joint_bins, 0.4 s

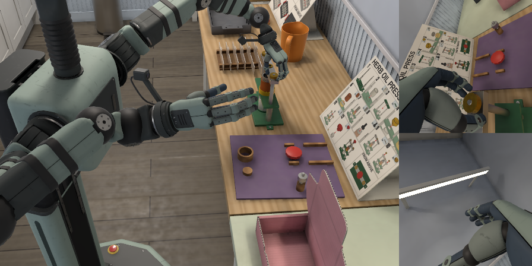R joints 143 61 73 140 36 62 31, 475 -134 604, 70 70 11, 61 -67 42, 81, tips 13 -10 103, 18 89 104, 3 90 105, -11 90 102. L joints 128 45 -38 60 -59 -34 -41, 485 541 214, -1 0 -100, -86 50 0, 39, tips 12 -14 104, 20 -65 105, 5 -65 105, -8 -34 55. Torso joints 785. Base. Camera 584 -730 1032, -21 73 -65, 96 27 -1

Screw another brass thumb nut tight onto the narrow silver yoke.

128 128 128 128 128 128 128 255 128 128 128 128 128 128 128 128 128 128 128 128 154 87 101 206 181 202 167 100 128 128 128 128 128 129 128 129 128 128 128 128 128 128 128 128
